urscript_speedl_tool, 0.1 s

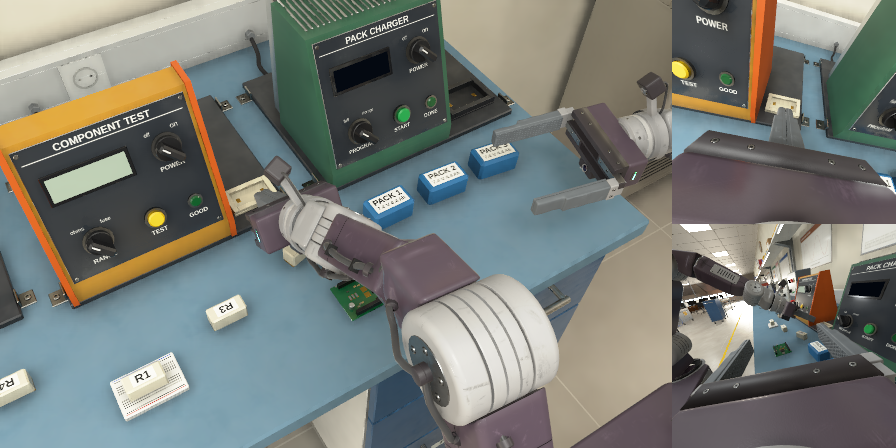R 243 642 600, -96 7 -28, -28 -4 96, 110. L -98 725 618, -41 57 71, 86 -1 50, 0. Camera 793, 0 78 62, 100 0 0

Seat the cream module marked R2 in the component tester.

speedl(in_tool([-0.002, 0.004, 0.002, 0.00, 0.00, 0.00]), a=5) # right
rq_move(0) # right
speedl(in_tool([-0.073, 0.026, -0.085, 0.30, 0.13, -0.31]), a=5) # left
rq_move(162) # left
